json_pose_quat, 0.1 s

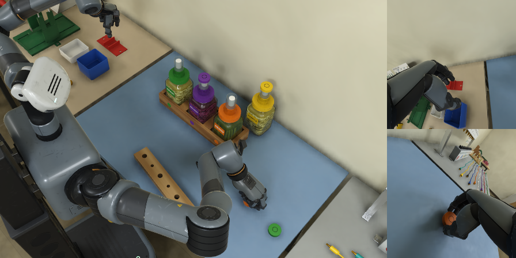R 506 -359 26, -1 -1 -100, 29 -96 0, 35, tips 16 20 123, 26 70 124, 6 72 124, -13 40 61. L 443 411 252, 1 0 -100, -71 -71 0, 48, tips 17 -14 124, 26 -78 125, 6 -79 125, -13 -40 66. Base. Camera -1 -706 1207, 35 47 -81, 81 -58 1
{"right": {"position": [0.506, -0.359, 0.026], "rotation": [0.002, 0.989, 0.146, -0.007], "gripper": 0.035, "thumb": [0.016, 0.020, 0.123], "index": [0.026, 0.070, 0.124], "middle": [0.006, 0.072, 0.124], "ring": [-0.013, 0.040, 0.061]}, "left": {"position": [0.443, 0.411, 0.252], "rotation": [0.001, -0.924, 0.384, -0.005], "gripper": 0.048, "thumb": [0.017, -0.014, 0.124], "index": [0.026, -0.078, 0.125], "middle": [0.006, -0.079, 0.125], "ring": [-0.013, -0.040, 0.066]}, "base": [0.000, 0.000, 0.000]}

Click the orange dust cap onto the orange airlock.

{"right": {"position": [0.509, -0.350, 0.050], "rotation": [0.002, 0.982, 0.189, -0.007], "gripper": 0.020, "thumb": [0.017, 0.027, 0.122], "index": [0.026, 0.067, 0.124], "middle": [0.006, 0.067, 0.123], "ring": [-0.013, 0.040, 0.059]}, "left": {"position": [0.442, 0.411, 0.252], "gripper": 0.047, "thumb": [0.017, -0.015, 0.124]}}
